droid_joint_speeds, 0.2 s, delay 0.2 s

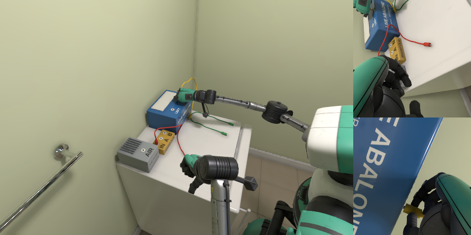R joints 101 28 -72 65 27 -42 -25, 849 -190 993, 77 -55 -32, 59 81 1, 1, tips 17 36 106, 18 58 108, 6 45 62, -10 43 56, -22 42 51. L joints 104 75 -48 123 98 -90 -17, 460 258 1032, 25 30 -92, -53 84 13, 14, tips 17 -26 107, 17 -67 108, 6 -43 74, -10 -40 66, -21 -39 60. Torso joints 127. Base. Camera 293 526 1553, 49 -60 -63, -78 -63 -1

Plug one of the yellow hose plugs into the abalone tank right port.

[-0.02, 0.01, 0.00, 0.00, -0.01, 0.03, 0.00, 1.00, 0.000, 0.000, 0.000, 0.000, 0.000, 0.000, 0.000, 0.000, 0.000, 0.000, 0.000, 0.000, 0.000, 0.000, 0.000, 0.00, 0.00, 0.00, 0.00, 0.00, 0.00, 0.00, 0.86, 0.000, 0.000, 0.000, 0.000, 0.000, 0.000, 0.000, 0.000, 0.000, 0.000, 0.000, 0.000, 0.000, 0.000, 0.000, 0.001, 0.000, 0.000, 0.00]
